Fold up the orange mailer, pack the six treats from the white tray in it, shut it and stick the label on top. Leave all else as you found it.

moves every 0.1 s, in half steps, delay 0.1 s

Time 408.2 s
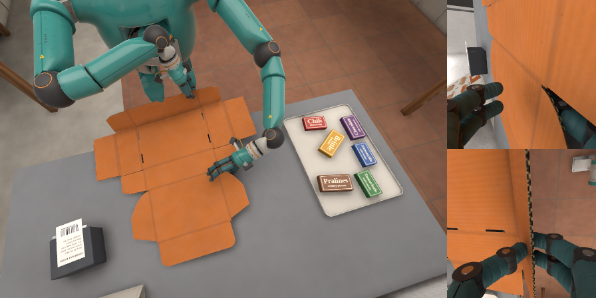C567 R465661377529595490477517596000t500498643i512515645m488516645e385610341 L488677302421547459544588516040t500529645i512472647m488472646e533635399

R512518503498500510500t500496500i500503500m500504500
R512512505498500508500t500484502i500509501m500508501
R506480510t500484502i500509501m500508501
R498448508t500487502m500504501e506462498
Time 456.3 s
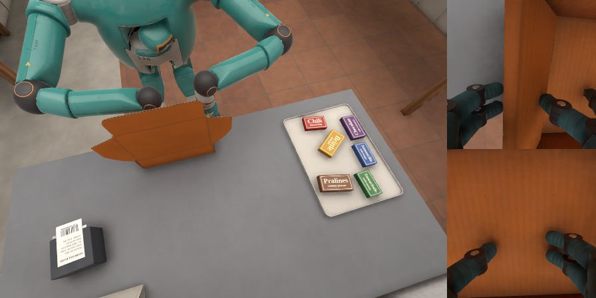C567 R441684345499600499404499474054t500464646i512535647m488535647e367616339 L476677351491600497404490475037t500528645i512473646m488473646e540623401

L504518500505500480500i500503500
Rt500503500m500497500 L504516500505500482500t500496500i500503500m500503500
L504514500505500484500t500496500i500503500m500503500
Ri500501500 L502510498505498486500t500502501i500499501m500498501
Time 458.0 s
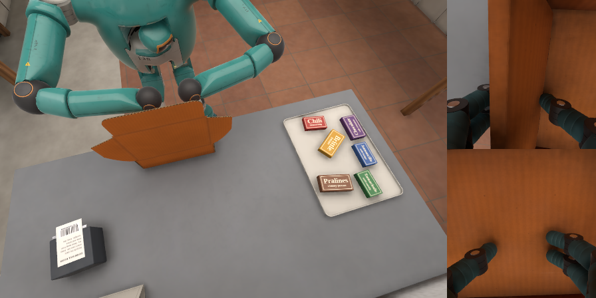C567 R441684345500600499404500474054t500464646i512535646m488536646e367616339 L477681352511599503404512474029t500528646i512482647m488482647e532623393

Lt500475491i500517493m500519493
L500502498t500468485i500524489m500525488
Lt500471487
Lt500473487i500524489m500525488
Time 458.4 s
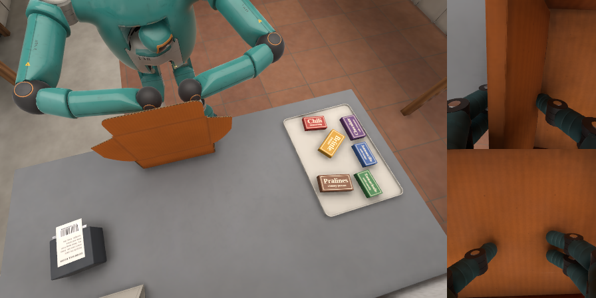C567 R441684345500600499404500474054t500464646i512535647m488536647e367616339 L478682352512599503404512474021t500522644i512484646m488484646e532623393

Lt500479490i500523490m500524489
Rm500494500 Lt500486494i500521491m500523490
hold
hold
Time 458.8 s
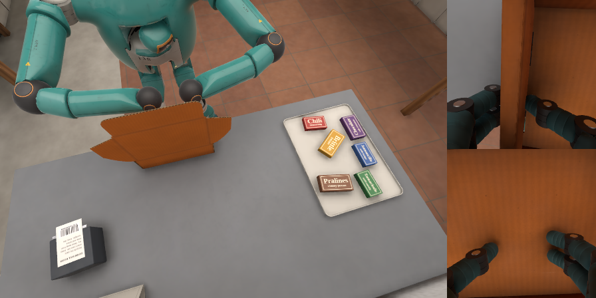C567 R440684345499600499404499474053t500465645i512535647m488537647e367616339 L478682352512599503404513474003t500511641i512491644m488490644e532623393

Ri500499500m500494500
R500508500t500500499m500493500
R500470500t500499500 L494500498
R500426502 L496500498
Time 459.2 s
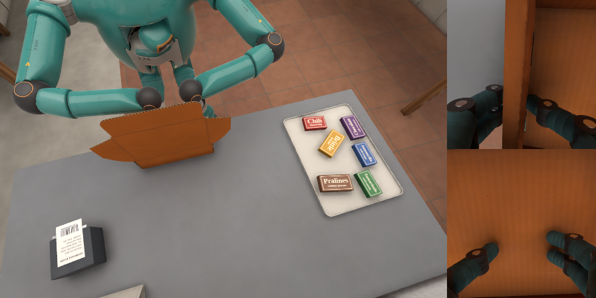C567 R440683345499600500404499474052t500466645i512535647m488534647e367616339 L478682352512599503404512474003t500512642i512492645m488492645e532623393

R500398500m500501500 L502500500
R498400500t500499500m500504500 L506500502
R494412498502506498500 L506500502t500482491
R486428497504512498500 L508500500
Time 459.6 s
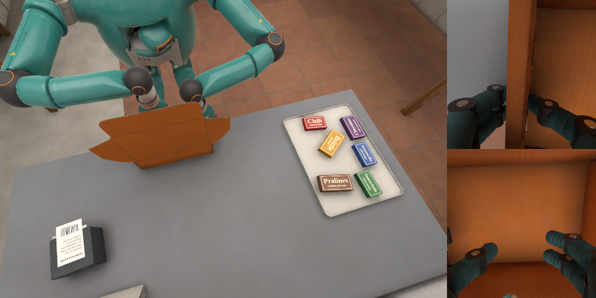C567 R440662345500600499403500474052t500465645i512535647m488533647e366606338 L479681352511599503404512474003t500513642i512493644m488493645e533623393

R474450495506520498500 L520502499
R464470490506528498500m500501500 L536502500
R461484488508532496500 L550500498
R457490488508534496500 L558500497
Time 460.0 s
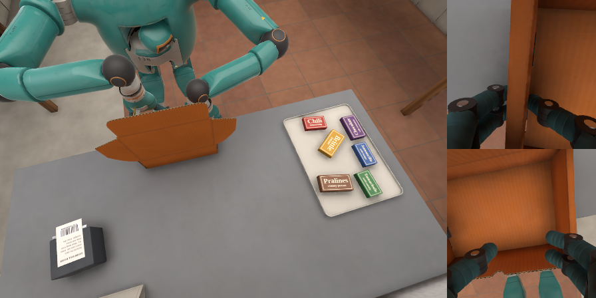C567 R434652343503600503400503491053t500464645i512535647m488534647e359600338 L484681352511599503404512474003t500513642i512493644m488492645e535622396

R454492490508536496500 L564502497
R457490488508538494500 L570502497
R457492488508536496500 L576500496
R455490488508536496500 L580500496
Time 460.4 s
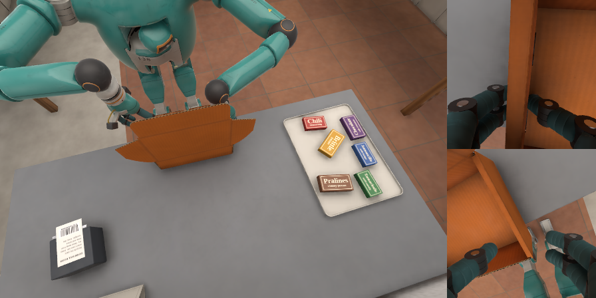C567 R424650341508599508402506519053t500464645i512535647m488535647e347600340 L499682351511599503404512474003t500513642i512493644m488492645e542620403

R454492490508536496500 L584500496
R454490490508536496500 L584500496
R455490488508536496500e445484523 L582502496
R457490488508534494500 L580502494
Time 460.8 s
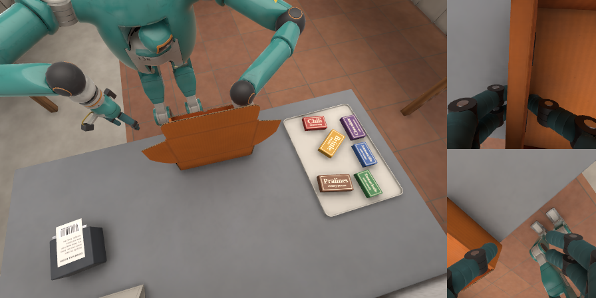C567 R415648338513599511411507546053t500464645i512535647m488535647e335599344 L517681350511599503404512474003t500513642i512493644m488492645e549616411

R456490490508534494500 L578500496t500483492i500518490
R454492490508536496500 L574500498
R454490490508536496500 L566500497500498500500
R457490488508536496500 L560502497
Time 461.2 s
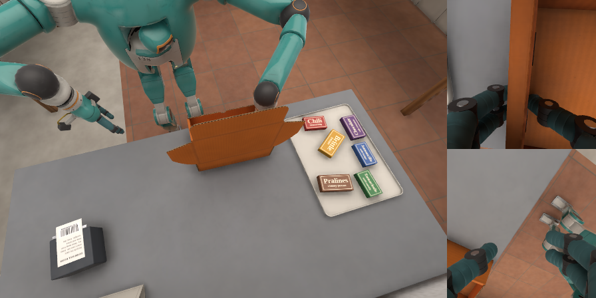C567 R405646336520597512428507569053t500464645i512535647m488535647e323596350 L534681349511599503404512474003t500513642i512493644m488493645e552614417

R454490490508536496500 L552502497
R454490490506536496500 L542502498
R454490490508536496500 L524502499
R457490488508536494500
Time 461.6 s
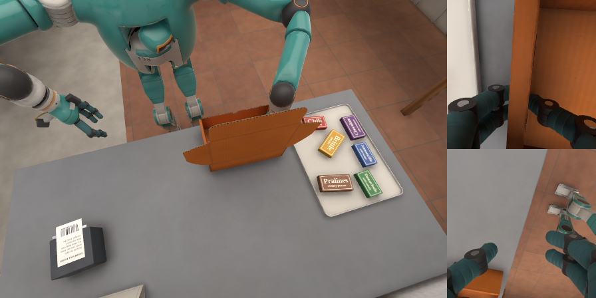C567 R395643334527596511449504586053t500464645i512535647m488535647e313593358 L544681348511599503404511474003t500513642i512493644m488493645e553613419

R457490488508536494500 L502500500
R458490490506532496500
R474494495504520498500
hold
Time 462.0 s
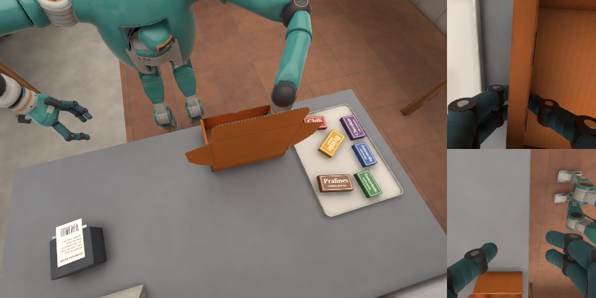C567 R386641331532594509473501596053t500464645i512535647m488535647e305589366 L545681348511599503404511474003t500513642i512493644m488493645e553613419

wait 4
L498500500
hold
hold
hold
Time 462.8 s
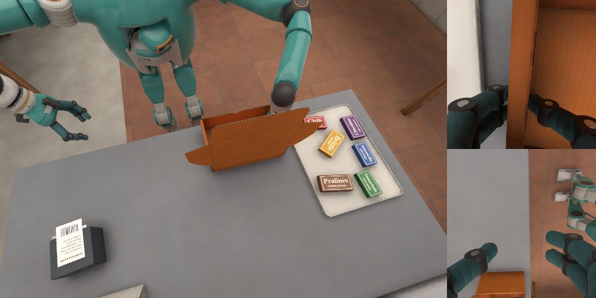C567 R386641331533594509473500596053t500464645i512535647m488535647e305589367 L545681349511599503404512474003t500513642i512493644m488493645e553613419

Lt500491496i500510495m500511495
Lt500499500i500501500m500501500
Lt500501500i500499500m500499500
Lt500502500i500497500m500497500
Lt500503500i500497500m500497500
Lt500510501i500487500m500487500
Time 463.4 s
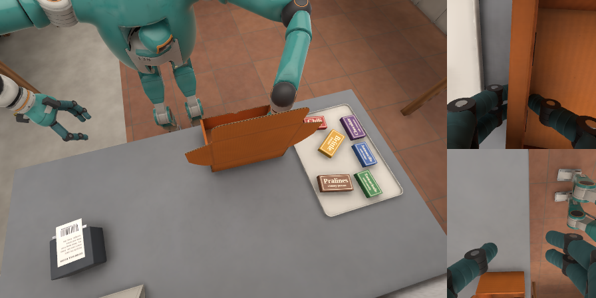C567 R386641332533594509473500596053t500464645i512535647m488535647e305589367 L545681348511599503404512474008t500515643i512491645m488490645e553612419

Lt500513502i500487501m500487501
Lt500509502i500489501m500489501
Lt500502501i500494501
Lt500499501
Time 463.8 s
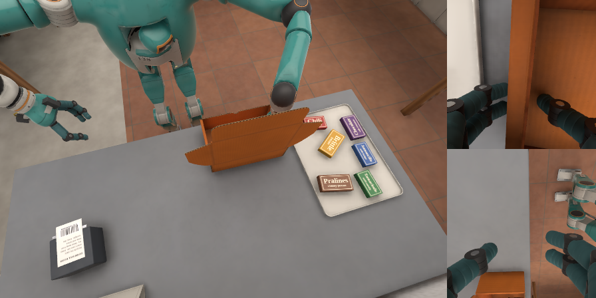C567 R386641332533594509473500596053t500464645i512535647m488535647e305589367 L545681348511599503404512473032t500527645i512479646m488478646e553613419

L500480500500500506500t500502501i500495501m500496501
L498444500495500518500m500496500
L498416500493500526500
L498410500493500528500t500501500
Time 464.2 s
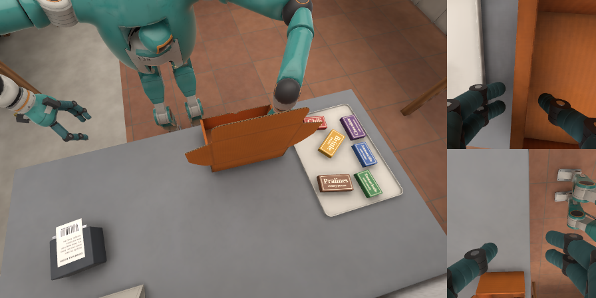C567 R386641331533594509473500596053t500464645i512535647m488535647e305589367 L544676348505600501404505473037t500528646i512473647m488474647e554610421

L488422495493500530500t500502500i500497500m500497500
L474442493493500528500t500502500
L470472493495500522500
L478502493495500516500
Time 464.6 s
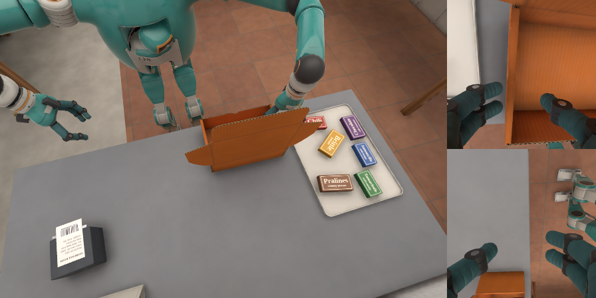C567 R386641331533594509473500596053t500464645i512535647m488535647e305589367 L541659348484599495405484474042t500530646i512471647m488471646e556605425

L486524495498500510500
R500500500 L496536498
L500534500
L500526502
